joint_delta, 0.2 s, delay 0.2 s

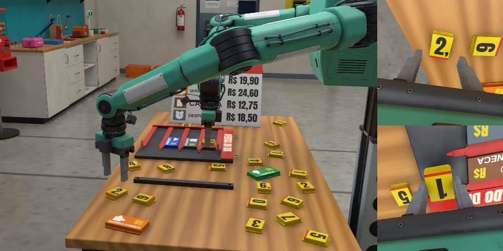R joints 84 6 -117 93 -99 63 -91, 494 55 929, 1 -1 -100, 3 -100 1, 39. L joints 81 36 -112 53 -79 64 -102, 730 402 927, 0 0 -100, -88 47 0, 58. Torso joints 798. Base. Camera 376 1486 1403, 13 -95 -28, -99 -14 1

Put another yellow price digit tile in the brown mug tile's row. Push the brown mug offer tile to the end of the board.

R465490482467476478494490 L447469510434506472463500 B500500500
